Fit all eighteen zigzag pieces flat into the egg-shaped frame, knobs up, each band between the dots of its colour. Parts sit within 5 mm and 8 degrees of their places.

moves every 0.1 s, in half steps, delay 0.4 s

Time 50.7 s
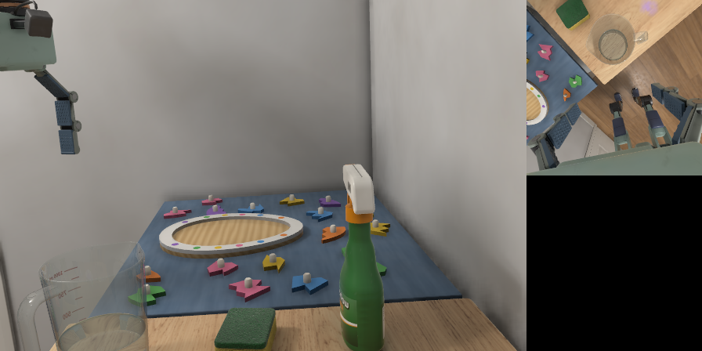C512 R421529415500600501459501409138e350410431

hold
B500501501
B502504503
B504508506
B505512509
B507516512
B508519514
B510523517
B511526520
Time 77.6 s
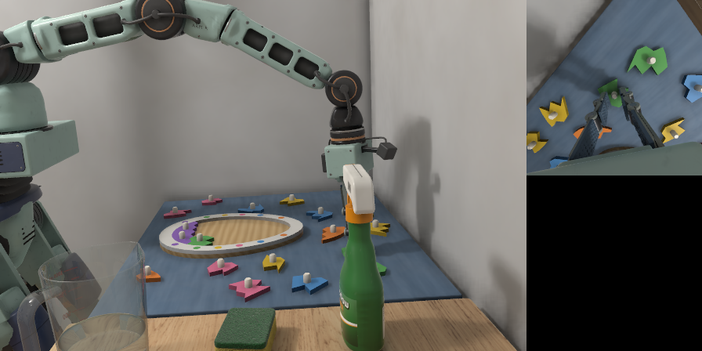C512 R538586490506600498451501413025e456478502

hold
R500494500
R500470500
R496446501500498500500
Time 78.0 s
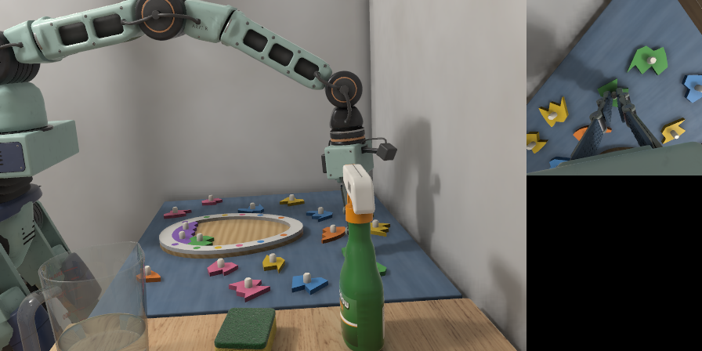C512 R538586490506600498451501413012e456478502

R474444512500486500500
R444458526500470502500
R413476541500452502500
R393490553502440502500
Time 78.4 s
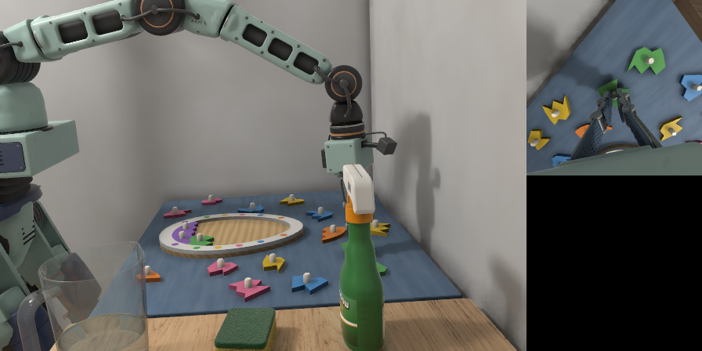C512 R538580490507600497452501413012e455473502

R382500557502436502500e450414482
R382502557501434504500
R382502557501434504500
R380502559501434504500
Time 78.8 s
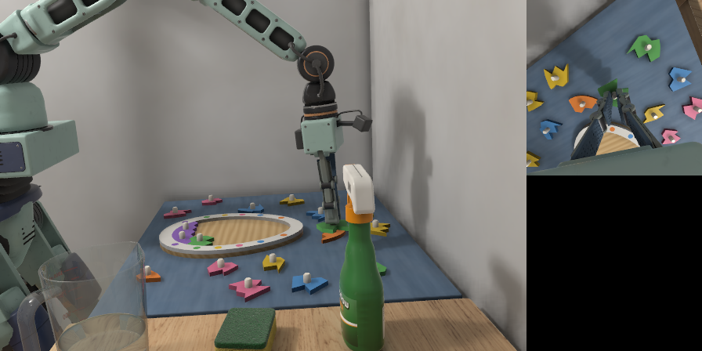C512 R521574498508600499483501402012e446451501

R382502557500434502500
R382502557500434502500
R382502557502436502500
R386502556502438502500
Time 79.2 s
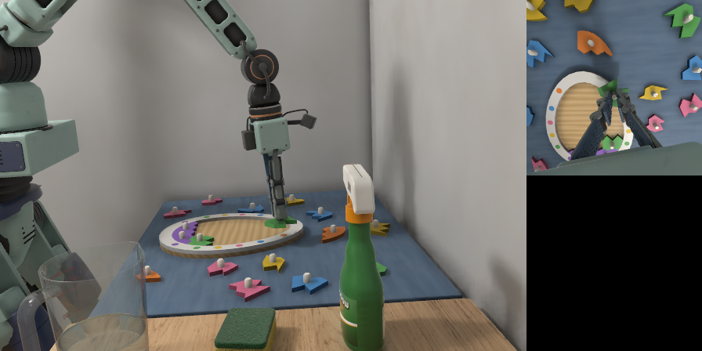C512 R495574510507600503532500405012e436436499

R406512546500446502500
R432522534499460504500
R463518519501478504500
hold
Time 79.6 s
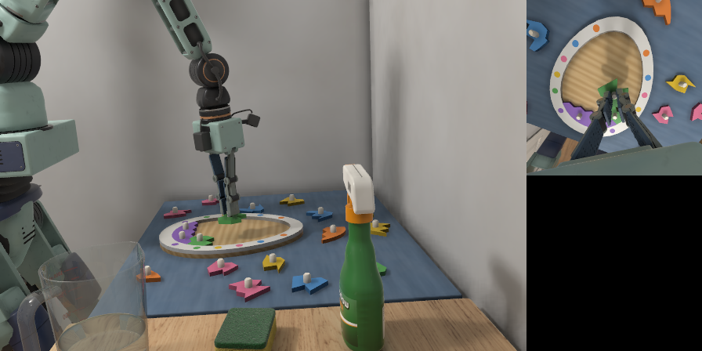C512 R469574522506600506573499432012e428427502

R498500500
hold
R500502500
R502516500
